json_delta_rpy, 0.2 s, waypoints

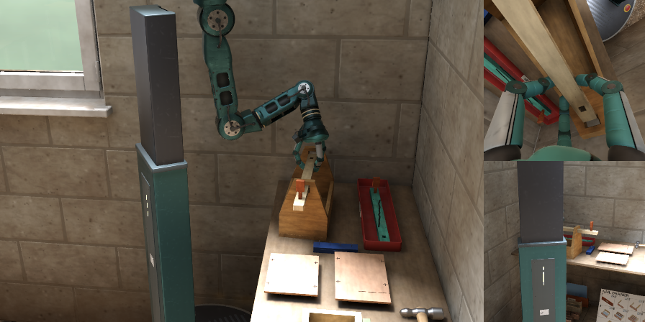R 355 -134 181, 2 -1 -100, 8 100 0, 36, tips 0 -24 151, 26 15 153, -22 13 151. Base. Camera -508 -1660 921, 34 86 -38, 93 -38 -1

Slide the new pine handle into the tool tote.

{"arm": {"position": {"x": 3.0, "y": 5.9, "z": 1.9}, "rotation": {"roll": -0.3, "pitch": 0.4, "yaw": -0.5}, "grip": 0.14, "thumb": {"thumb_x": 1.0, "thumb_y": 3.9, "thumb_z": -1.5}, "index": {"index_x": -14.0, "index_y": -9.0, "index_z": -6.0}, "middle": {"middle_x": 7.0, "middle_y": 1.0, "middle_z": -1.9}}, "base": {"forward": 0.1, "left": 0.0, "turn_left": 0.0}}
